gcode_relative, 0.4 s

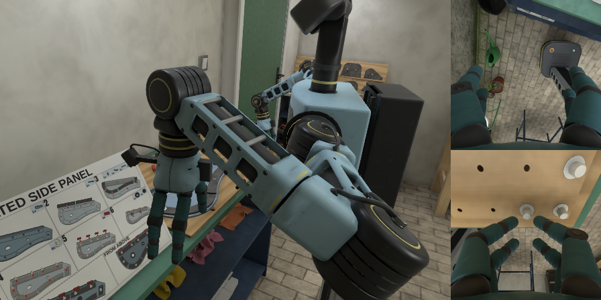R 209 -618 881, -26 7 -96, -26 -96 0, 19, tips 18 -18 131, 19 18 131, -19 18 131, -19 -18 131. L 272 409 1124, 0 0 -100, 0 -100 0, 112, tips 19 66 131, 19 -66 131, -19 -66 131, -19 66 131. Base. Camera 118 825 1444, 19 -90 -38, -97 -22 5

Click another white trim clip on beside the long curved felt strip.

T1 G91 G1 X0.0 Y-0.5 Z-7.5 A0.0 B-0.2 C0.0 S4.7
T1 M100 (thumb) 0.2 5.3 0.0
T1 M100 (index) 0.0 -5.9 0.0
T1 M100 (middle) 0.0 -4.9 0.0
T1 M100 (ring) 0.0 4.9 0.0
T2 G91 G1 X0.3 Y-0.1 Z0.0
